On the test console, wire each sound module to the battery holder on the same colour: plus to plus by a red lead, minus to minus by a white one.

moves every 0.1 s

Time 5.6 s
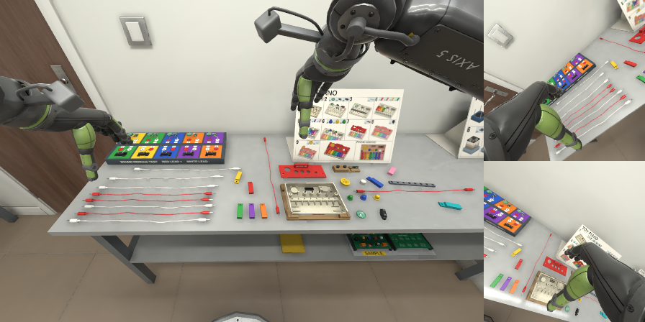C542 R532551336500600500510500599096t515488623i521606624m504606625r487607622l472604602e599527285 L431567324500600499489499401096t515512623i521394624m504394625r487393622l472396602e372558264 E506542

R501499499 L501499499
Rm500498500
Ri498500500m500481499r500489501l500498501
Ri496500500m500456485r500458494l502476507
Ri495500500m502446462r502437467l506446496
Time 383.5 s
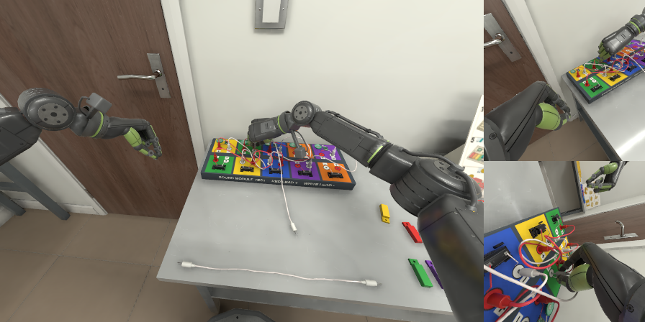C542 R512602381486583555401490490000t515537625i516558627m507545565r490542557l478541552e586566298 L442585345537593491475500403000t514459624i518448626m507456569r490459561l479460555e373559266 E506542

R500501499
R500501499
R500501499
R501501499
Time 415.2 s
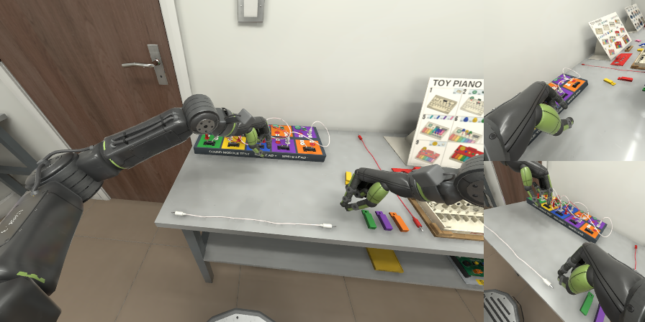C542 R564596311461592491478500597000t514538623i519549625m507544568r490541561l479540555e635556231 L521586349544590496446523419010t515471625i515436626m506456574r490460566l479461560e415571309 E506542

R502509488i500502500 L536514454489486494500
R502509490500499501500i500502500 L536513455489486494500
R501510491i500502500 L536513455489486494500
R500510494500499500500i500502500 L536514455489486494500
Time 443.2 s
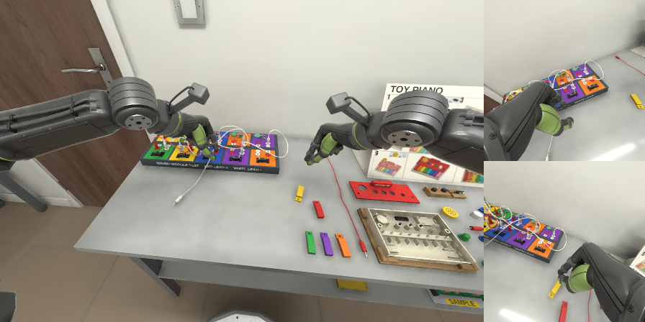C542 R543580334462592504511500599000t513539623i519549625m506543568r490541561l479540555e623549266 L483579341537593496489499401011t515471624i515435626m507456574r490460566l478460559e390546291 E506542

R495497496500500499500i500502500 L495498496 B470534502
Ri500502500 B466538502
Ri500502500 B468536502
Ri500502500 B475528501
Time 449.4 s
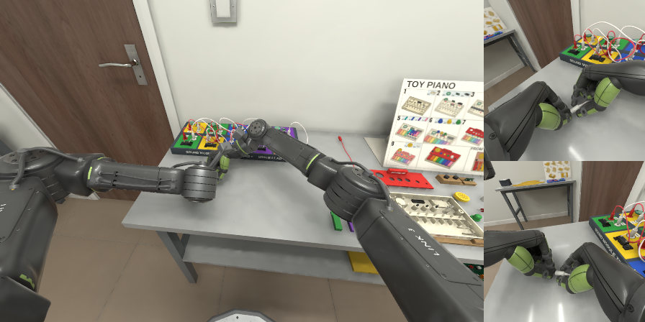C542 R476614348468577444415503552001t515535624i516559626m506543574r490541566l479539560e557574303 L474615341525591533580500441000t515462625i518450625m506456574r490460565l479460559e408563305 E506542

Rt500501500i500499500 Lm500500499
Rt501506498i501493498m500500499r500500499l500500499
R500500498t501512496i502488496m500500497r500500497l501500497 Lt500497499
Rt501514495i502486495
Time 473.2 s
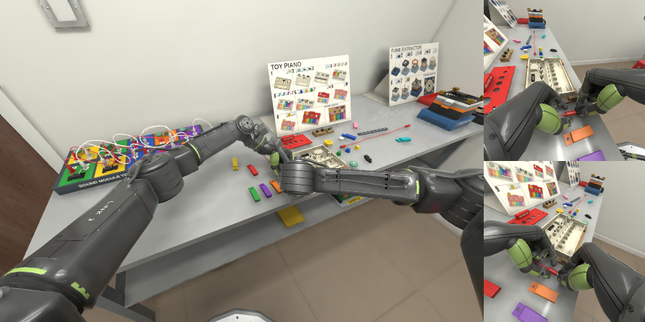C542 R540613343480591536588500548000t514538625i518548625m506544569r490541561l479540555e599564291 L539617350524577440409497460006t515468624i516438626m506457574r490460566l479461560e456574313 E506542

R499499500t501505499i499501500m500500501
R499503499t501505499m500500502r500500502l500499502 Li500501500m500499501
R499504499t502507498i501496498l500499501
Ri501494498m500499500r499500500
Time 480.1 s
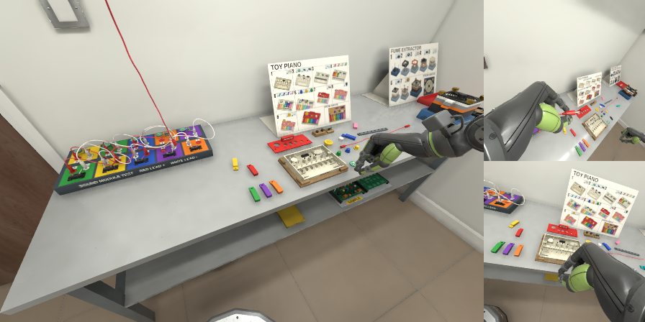C542 R577584331463593495487500599000t514541623i518552626m506544568r490541560l478541555e633554242 L453496343577564505507500400000t515465624i516444625m506455563r490457556l478458551e385523275 E506542

L475500494t501492497i501507497
Lt501493498
Ll501501501
Li501507498m500500501r500500501
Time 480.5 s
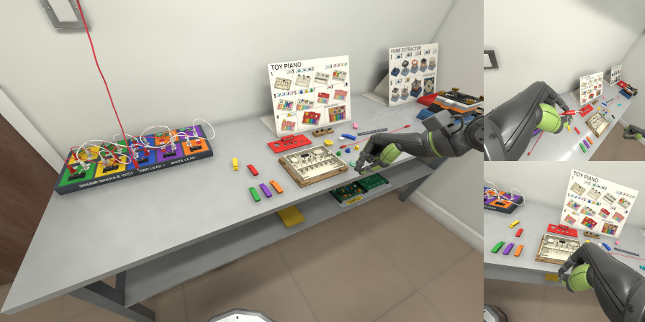C542 R577584331463593495487500599000t514541623i518552626m506544568r490541560l478541555e633554242 L447497341577564505506500400001t515466624i516444625m506455563r490457556l478458551e383525273 E506542

L500499499t501492498
L499499499
hold
B503499508
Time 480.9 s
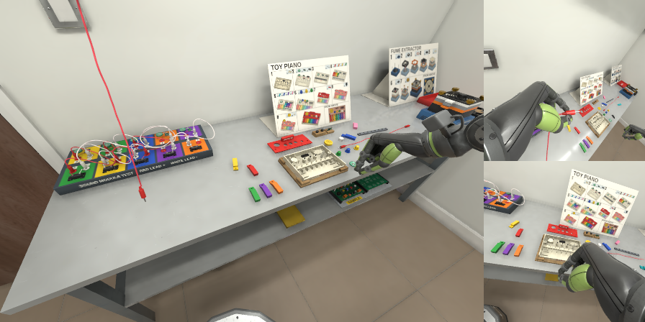C542 R577584331463593495487500599000t514541623i518552626m506544568r490541560l478541555e633554242 L447497341577564505506500400001t515465624i516444626m506455564r490457557l478459552e383525273 E506542

B507496521
B512493537
B517491550
B521490560
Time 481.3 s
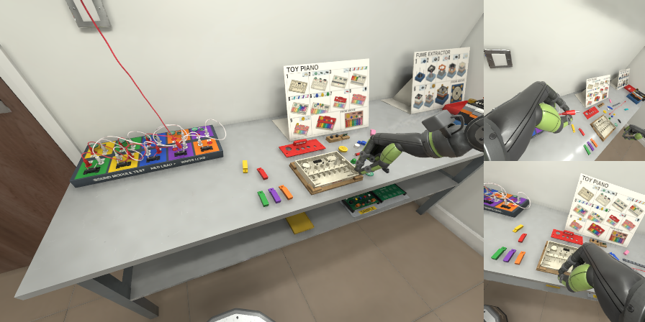C542 R577584331463593495487500599000t514541623i518552626m506544568r490541560l478541555e633554243 L447496341577564505506500400001t515465624i516444626m506455564r490457557l478459552e383525273 E506542

R500500501 B524489568
B525489573
B525488574
B524489570
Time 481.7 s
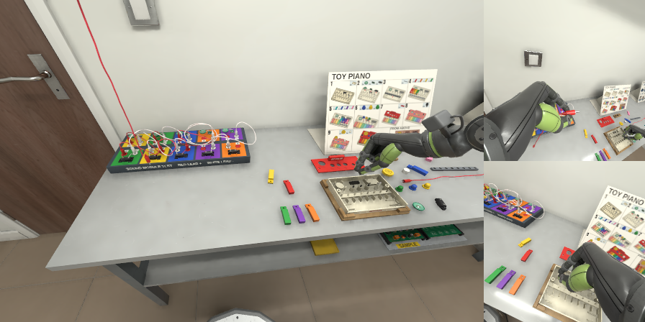C542 R577584331463593495487500599000t514541623i518552626m506544568r490541560l478541555e633554242 L447497341576564505506500400001t515465624i516444626m506455564r490457557l478459552e383525273 E506542

B522489564
B519491555
B514493544
B509495529
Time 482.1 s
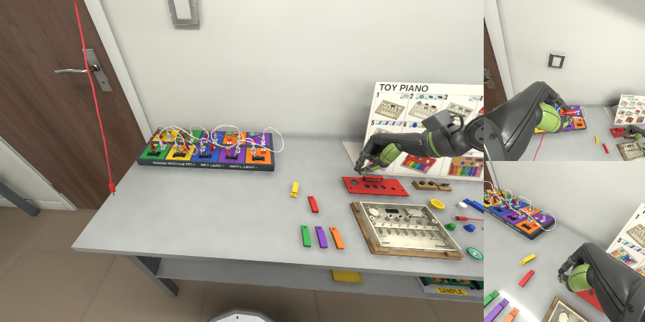C542 R577584331463593495487500599000t514541623i518552626m506544568r490541560l478541555e633554242 L447497341576564505506500400001t515465624i516444626m506455564r490457557l478459552e383525272 E506542

B504497514
hold
hold
hold
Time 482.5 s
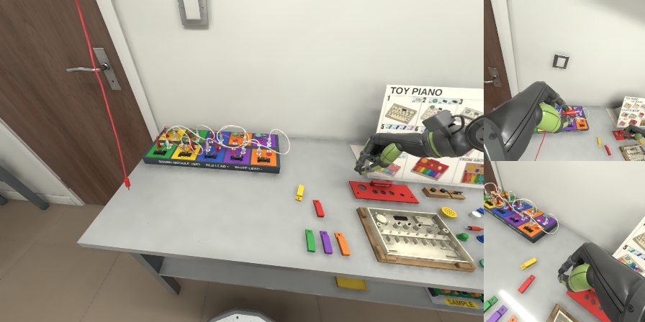C542 R577584331463593495487500599000t514541623i518552626m506544568r490541560l478541555e633554242 L447496341577564505506500400001t515465624i516444626m506455564r490457557l478459552e383525273 E506542

hold
hold
hold
hold
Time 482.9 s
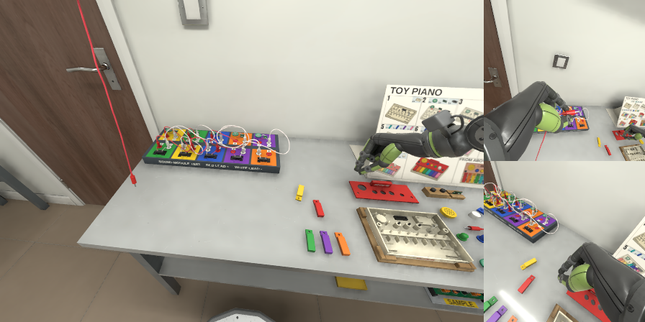C542 R577584331463593495487500599000t514541623i518552626m506544568r490541560l478541555e633554242 L447497341577564505506500400001t515465624i516444626m506455564r490457557l478459552e383525273 E506542

hold
L505524497500500504500
L510548494499500508500
R500499499 L511554495499500510500
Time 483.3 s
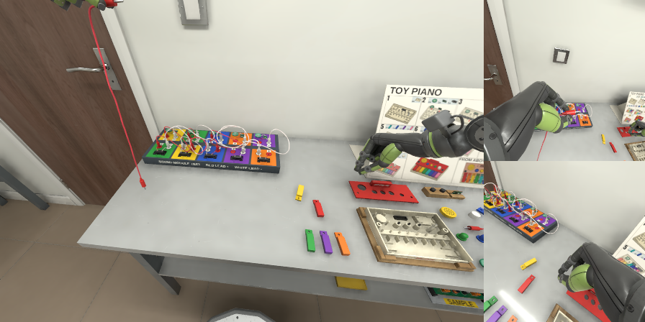C542 R577584331463593495487500599000t514541623i518552626m506544568r490541560l478541555e633554242 L449507340573569504506500400001t515465624i516444626m506455564r490457557l478459552e380530271 E506542

L511547497499500510500t501491498i501509497
R501499499 L512543499499500510500t502493498i501507497e495508496
L514542499500501510500
L520539498500505510500t501493498i501507498
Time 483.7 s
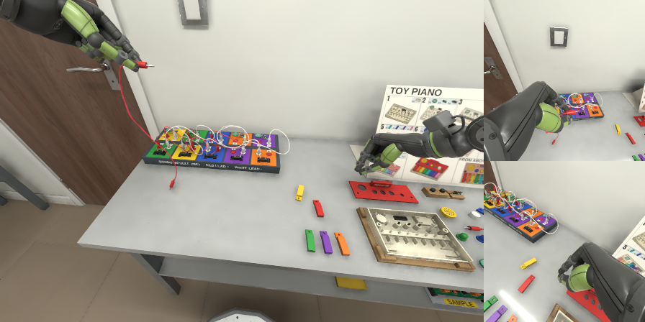C542 R577584331463593495487500599000t514541623i518552626m506544568r490541560l478541555e633554242 L454527339562579504505500400001t516465624i516444625m506455564r490457557l478459552e378534270 E506542

L527538498500509510500
L533535498501512510500
R501500499 L536533498502514510500
L538532499502516510500e515494521
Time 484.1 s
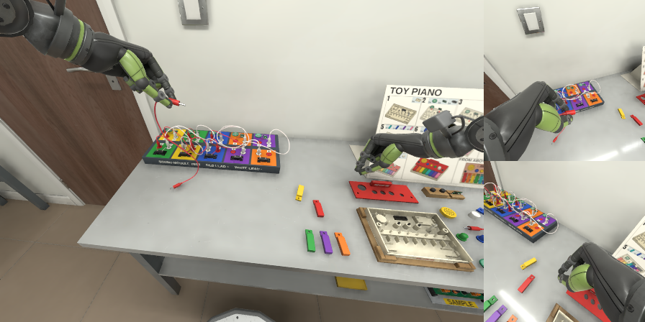C542 R578584331463593495487500599000t514541623i518552626m506544568r490541560l478541555e633554242 L467543338549587496489501401001t516465624i516444626m506455564r490457557l478459552e381535276 E506542

L538532502503518510500e518493523
L535532510507521511500t500492498i501508497
R500498499 L530531519511523512500t501490497i502510496
L523527527514524511500t501488496i502511496m500500499r500500499
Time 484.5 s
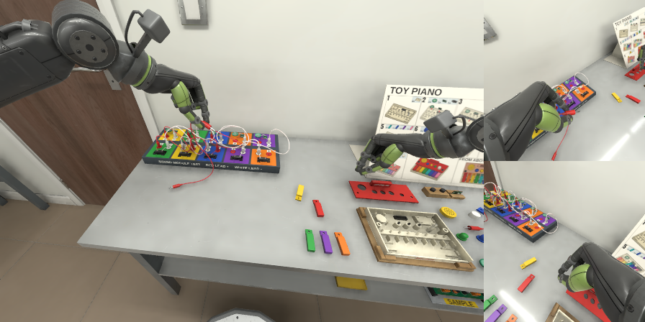C542 R578584331463593495487500599000t514541623i518552626m506544568r490541560l478541555e633554242 L481558342532594491458506409001t516465625i516444625m506455564r490457557l478459552e389533287 E506542

R500499499 L516522532517524510500t501487496i502512496
L511519536518524509500t501485495i502513495
L509518537518524509500t501484495i502515494l500499499
R500499499 L509518537518523509500e519511519
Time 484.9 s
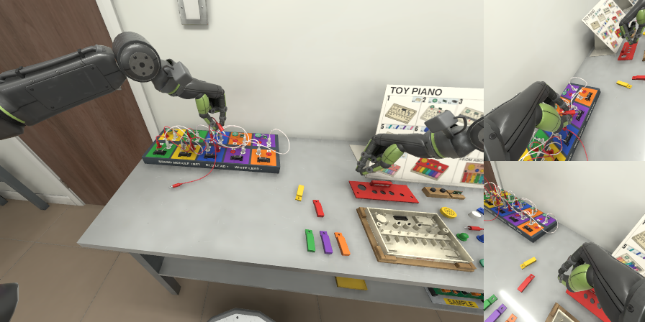C542 R578584331463593495487500599000t514541623i518552626m506544568r490541560l478541555e633554242 L487567357517598506427516434000t515465624i516444625m506455563r490457556l478458551e398538297 E506542

L509518537518523509500i503515494e520512518
L508518536518524509500e521515518
L508518536518524509500
R500498498 L508517537518524509500
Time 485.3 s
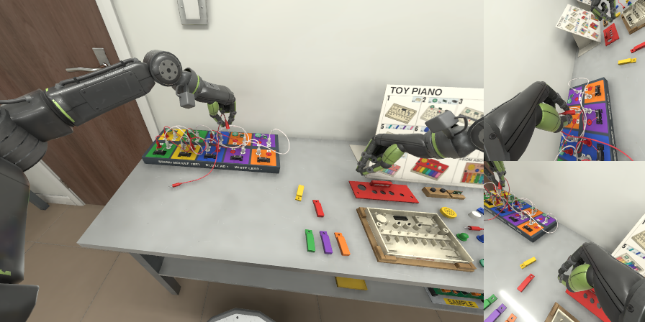C542 R578584330463593495487500599000t514541623i518552626m506544568r490541560l478541555e633554241 L491576373509596526407518468000t515464624i517444625m506455563r490457556l478458551e407544305 E506542

L508519537518525509500
L507520536519525509500
L507522535519523509500
L505526529515519508500
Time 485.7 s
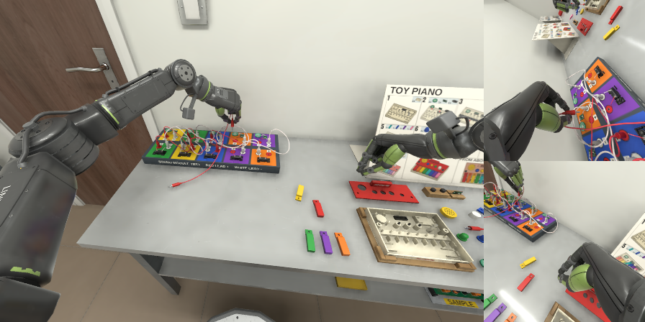C542 R578584330463593495487500599000t514541623i518552626m506544568r490541560l478541555e633554241 L495585389511588546401509506000t515464624i517444625m506455563r490457556l478458551e421553312 E506542

L504530521511514506500
R500499499 L501531511506507503500e512514502
L499528503503502501500t502487496i501513495
L498517500t502492497i500508497m500500499
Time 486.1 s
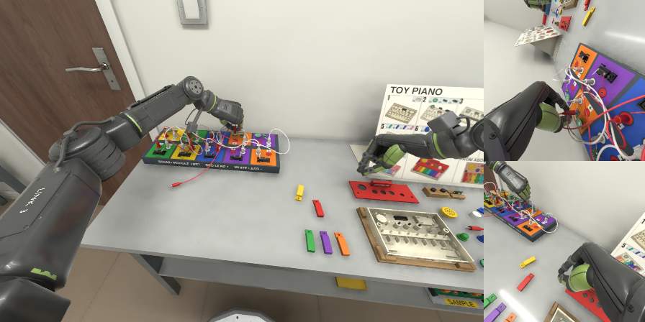C542 R578584330463593495487500599000t514541623i518552626m506544568r490541560l478541555e633554241 L496598395512584553402502520000t515465624i517444625m506455563r490457556l478458551e428559314 E506542

Lt502493498i500507498m501500500
Lm500500501l501501501
Li501507498r500500501
R499499499
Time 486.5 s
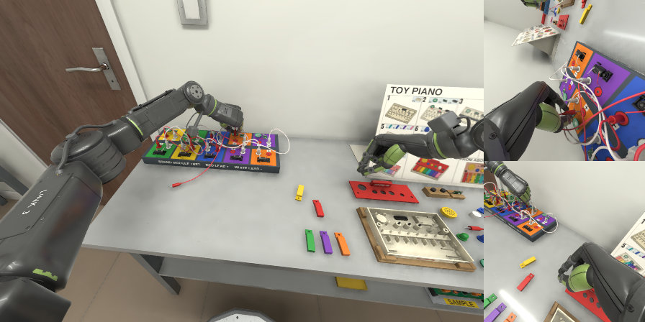C542 R578584330463593495487500599000t514541623i518552626m506544568r490541560l478541555e633554241 L496600395512584553402502520001t516465624i516444626m507455564r490457556l478459551e428560314 E506542

hold
hold
hold
hold
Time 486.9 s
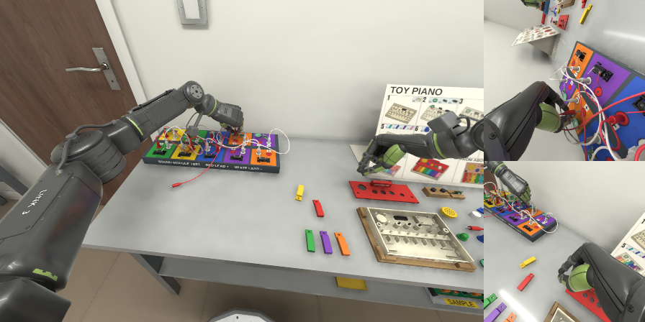C542 R578584330463593495487500599000t514541623i518552626m506544568r490541560l478541555e633554241 L496600395512584553402502520001t516465624i516444626m506455564r490457557l479459552e428560314 E506542

L498503498506500498500
L498507498513500496500
L497507497513500495500t500492498i501508497
L498505497510500496500t500493498
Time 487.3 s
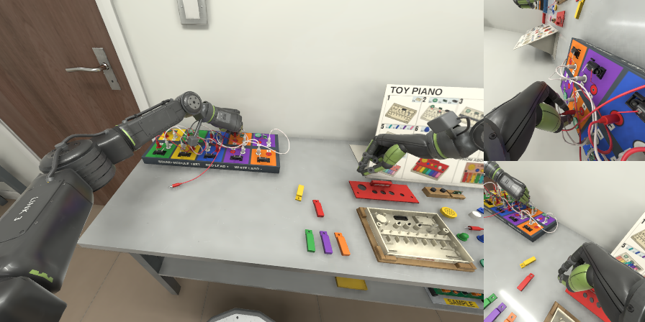C542 R578584330463593495487500599000t514541623i518552626m506544568r490541560l478541555e633554241 L496602395516575564402504520001t516465625i516444626m506455564r490457557l479459552e421565311 E506542

L499503498506500498500
L500502499i501507498
L499501500
L499502500
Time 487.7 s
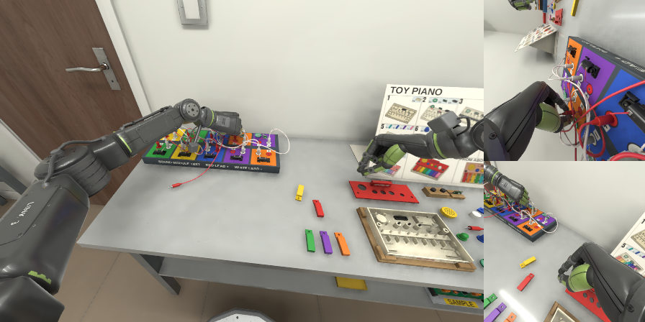C542 R578584330463593495487500599000t514541623i518552626m506544568r490541560l478541555e633554241 L496603395517572568402504521001t516465625i516444626m506455564r490457557l479459552e419567310 E506542

Rt500503499 L499502499
L499501499
hold
Rt501503499
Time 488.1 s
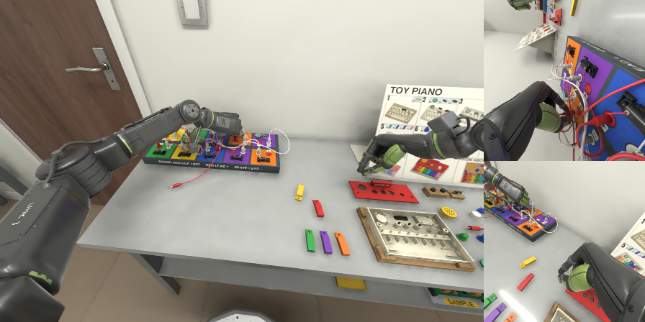C542 R578584330463593495487500599000t514541623i518552626m506544568r490541560l478541555e633554241 L496604396517572568402504521001t515465625i516444626m506455564r490457557l479459552e419567310 E506542

L499500499
hold
hold
hold
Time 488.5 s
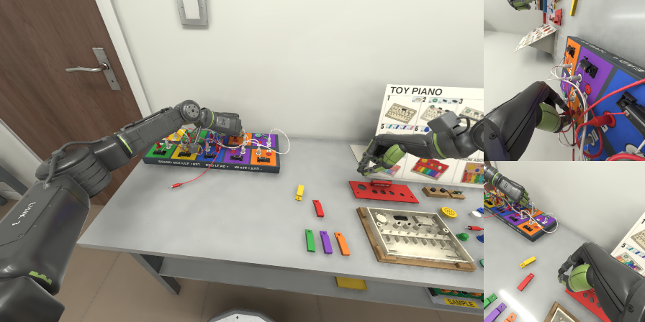C542 R578584330463593495487500599000t514541623i518552626m506544568r490541560l478541555e633554241 L496604395517572568402504521001t515465624i516444626m506455564r490457557l479459552e419568310 E506542

L499500500499500500500
L499499500494500501500
L500498501488501502500t501492498i502508497
L500497502484501503500t500493498i501508497
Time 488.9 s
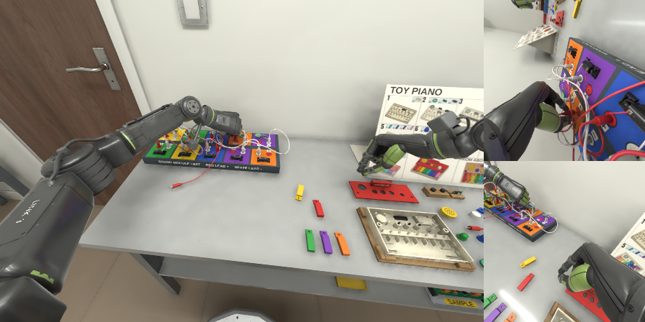C542 R578584330463593495487500599000t514541623i518552626m506544568r490541560l478541555e633554241 L496604396517578561402505521001t515465624i516444626m506455564r490457557l479459552e423566312 E506542

L500497501484501503500
L500498500490500502500t501493498
L499499499497500501500
hold
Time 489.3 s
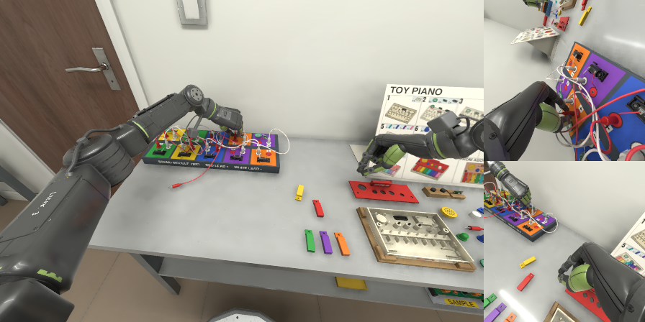C542 R578584330463593495487500599000t514541623i518552626m506544568r490541560l478541555e633554241 L496604395514587548402505521001t514465624i516444625m506455564r490457557l479459552e431563314 E506542

Li501507498
hold
hold
Rt501504499 L500499499500497502500t502489497i502511496
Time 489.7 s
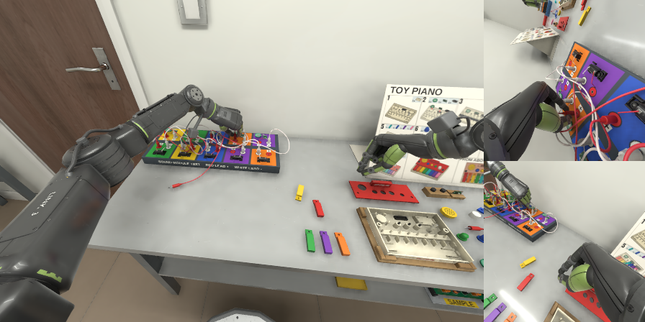C542 R578584330463593495487500599000t514541623i518552626m506544568r490541560l478541555e633554241 L496604395514586548402504521001t515465624i516444626m506455564r490457557l479459552e431563314 E506542

L501500499501494504500t502488496i502512495
L500501499501492503500t502487496i502513495m500500499r499500499e493493498
L499502499500490501500l500499499
L499502499499489500500t503485495i503515494
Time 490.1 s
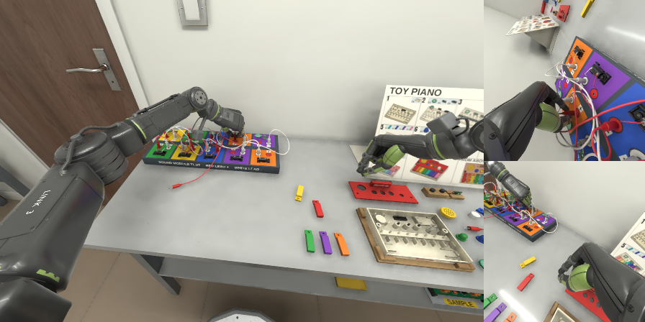C542 R578585330463593495487500599000t514541623i518552626m506544568r490541560l478541555e633554241 L496605396505586550400500510000t515465624i516444625m506455563r490457556l478459551e428561314 E506542

L499503499499489500500t503482494i503518493r500499499
Lt503479492i504520491
L499502499500498500500t504477491i505523490
Lt504475489i505525488
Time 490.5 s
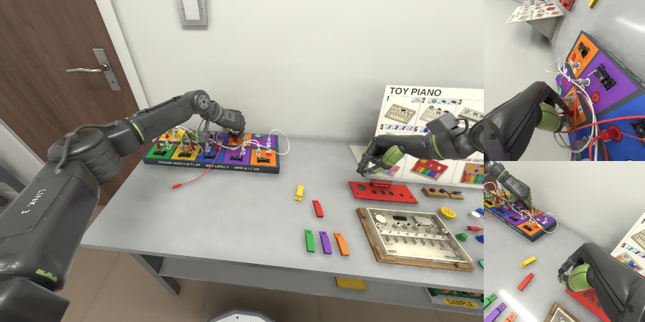C542 R578585330463593495487500599000t514541623i518552626m506544568r490541560l478541555e633554241 L496605396500586550400501500000t515464624i516444625m506455563r490457556l478458551e427560314 E506542

Lt504474489i505527487
L498502499500499500500
L498503499500492500500i505526487
L498504499499486500500
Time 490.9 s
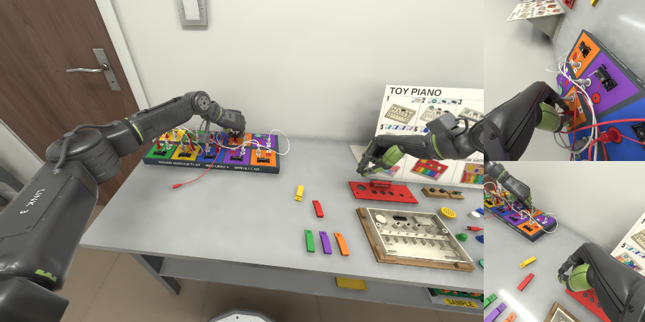C542 R578585330463593495487500599000t514541623i518552626m506544568r490541560l478541555e633554241 L496605396498586551400501495000t514464624i517444625m506455563r490457556l478458551e426559313 E506542

L499505499499482501500
L499504499499483500500e501486500
L499504498500489500500
Rt501503499
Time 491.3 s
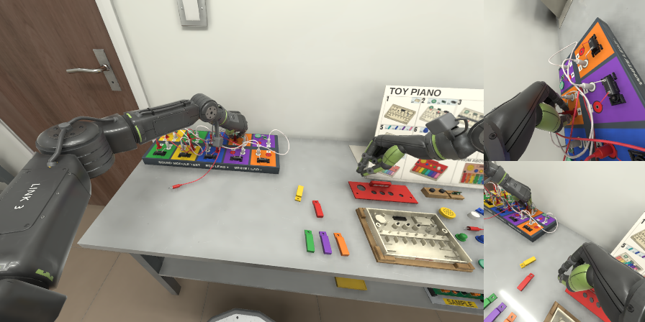C542 R578585330463593495487500599000t514541623i518552626m506544568r490541560l478541555e633554241 L496606396488586549404501473000t514464624i516444625m506455563r490457556l478458551e425555313 E506542

L497503499
hold
hold
hold
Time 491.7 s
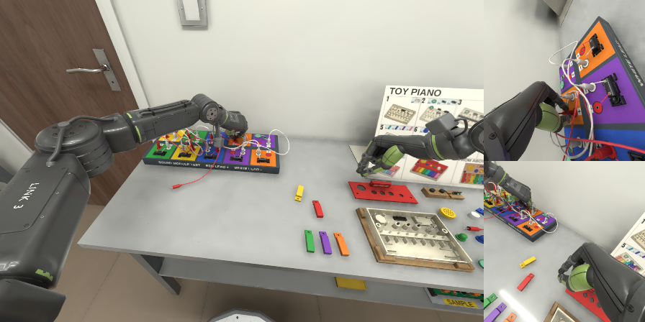C542 R578585330463593495487500599000t514541623i518552626m506544568r490541560l478541555e633554241 L496606396487586549404501473000t514464624i516444625m506455563r490457556l478458551e425554313 E506542

hold
L497503499499506501500t506474489i505526488
L497504499499511501500t506472488i506528486
L496504500499514501500t506472487
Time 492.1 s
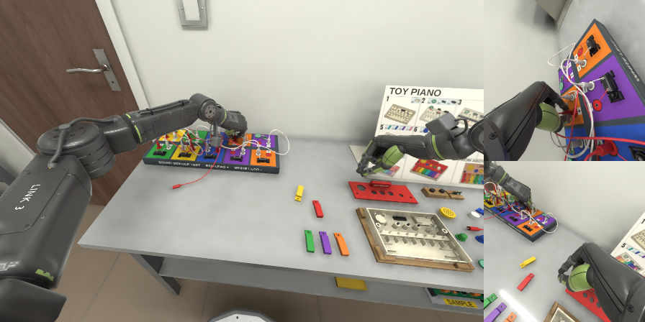C542 R578585330463593495487500599000t514541623i518552626m506544568r490541560l478541555e633554241 L496606396491586550402501480000t515463624i516444625m506455563r490457556l478458551e425556313 E506542

L495505499500516501500i506529485
L496505499500517500500
L496506500499516500500
L496506500499510500500
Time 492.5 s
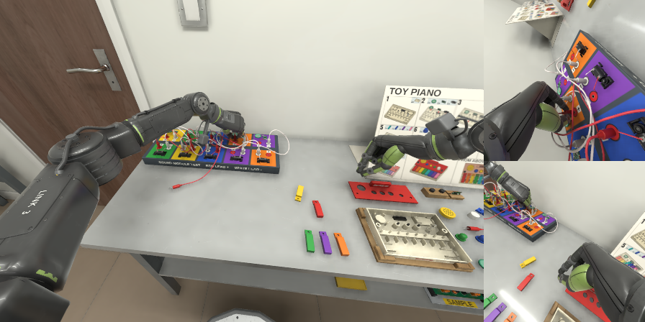C542 R578585330463593495487500599000t514541623i518552626m506544568r490541560l478541555e633554241 L496606396502586550400501503000t515463624i516444626m506455563r490457556l478458551e427561314 E506542

L497505499
hold
hold
L496507500500507501500t505471486i506531483
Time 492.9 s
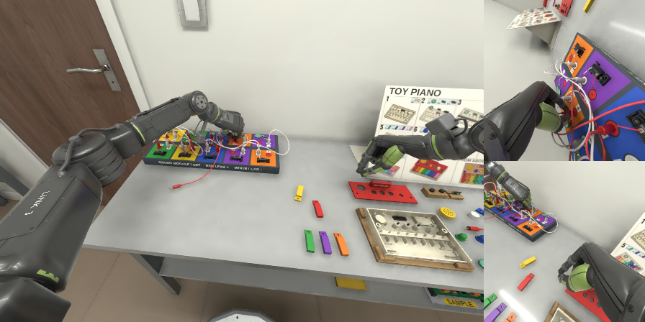C542 R578585330463593495487500599000t514541623i518552626m506544568r490541560l478541555e633554241 L496607396504586550400501506000t515463624i516444626m506455563r490457556l478458551e427562314 E506542

L495510500500514501500t505469485i507532482
L494512500500517501500
L493513501500516501500
L494513501499511501500
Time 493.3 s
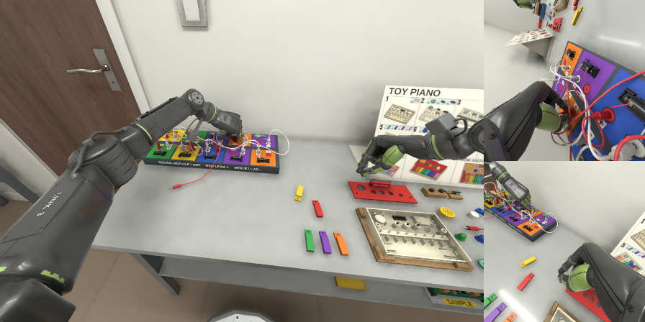C542 R578585330463593495487500599000t514541623i518552626m506544568r490541560l478541555e633554241 L495608396515586549404501527000t515463624i516444626m506455563r490457556l478458551e433564315 E506542

hold
hold
hold
L496507500t504478491i505524489
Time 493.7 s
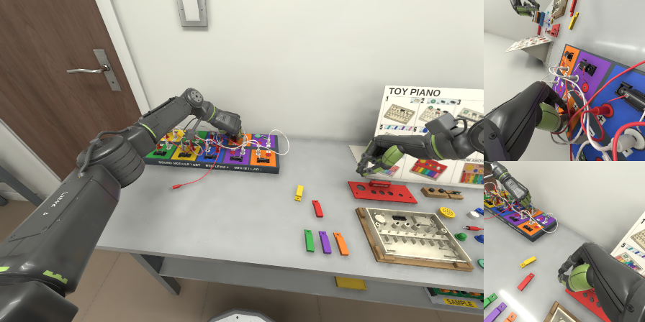C542 R578585330463593495487500599000t514541623i518552626m506544568r490541560l478541555e633554241 L495608396517586548405502531000t515462624i516443626m506455563r490457556l478458551e436564316 E506542

L497505500t501494498i501507498
L498503499t500501500i500499500
L499500498t500504500i500497500
L498493496t501506500i500496499m500500501
